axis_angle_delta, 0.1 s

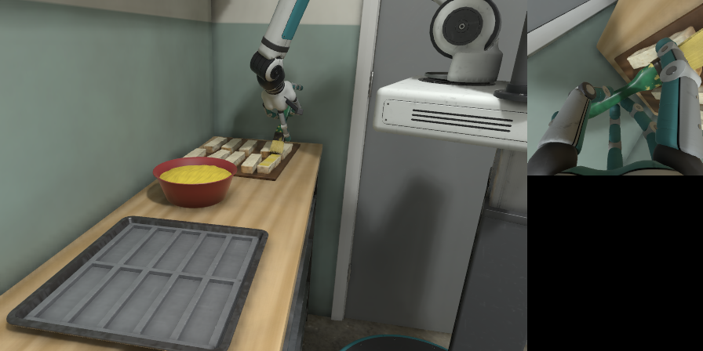R 562 -191 973, 16 -75 -64, 98 21 0, 18, tips 0 -17 147, 89 -29 145, 10 13 147, -10 14 147, -96 -31 142. Base. Camera -24 903 1205, 49 -80 -34, -85 -52 2

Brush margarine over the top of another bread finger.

position: 0.7 -2.9 -0.3; rotation: -0.77 -0.11 0.63 2.1; gripper: 0.3; thumb: 0.0 2.9 -2.0; index: 0.1 0.0 0.0; middle: 0.2 -2.1 -1.0; ring: -0.1 -2.4 -1.2; little: 0.0 0.0 0.0
base: 0.0 0.0 0.0
